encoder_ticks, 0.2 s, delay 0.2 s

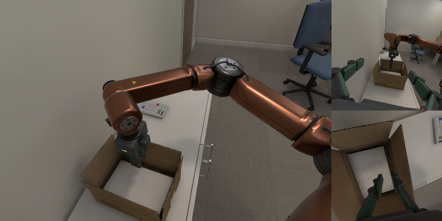R joints 97 57 -72 79 -89 101 47, 646 -218 150, 2 -16 -99, -9 -98 16, 28. L joints 65 37 7 90 108 -90 137, 681 114 372, 4 -97 -22, -98 1 -21, 138. Torso joints 279. Camera 441 138 751, 20 -70 -68, -97 -26 -2
3149,2700,1229,2948,1036,3193,2588,28,2786,2469,2123,3068,3278,1022,3607,138,279

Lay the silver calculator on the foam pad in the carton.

3198,2813,1275,3035,996,3170,2562,83,2786,2469,2123,3068,3278,1022,3607,138,279
